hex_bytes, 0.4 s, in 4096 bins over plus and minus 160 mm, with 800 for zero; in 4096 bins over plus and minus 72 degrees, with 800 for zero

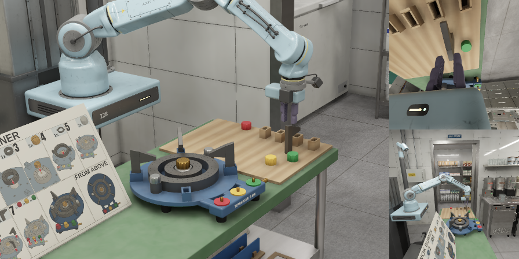R 241 634 1656, 0 100 1, 76 1 -65, 20. Base. Camera 746, -1 37 93, 100 4 0

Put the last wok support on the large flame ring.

7FC7F5930800800800BA2800800800
